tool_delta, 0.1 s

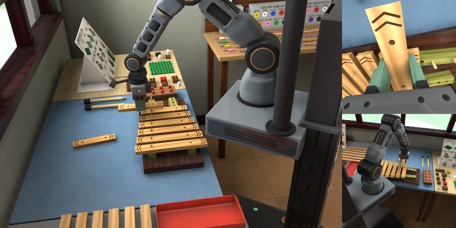R -156 688 1223, -1 100 -1, -9 1 100, 35. Base. Camera 805, -3 52 86, 100 5 0

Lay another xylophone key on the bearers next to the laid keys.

R460534501499500499466 B500500500
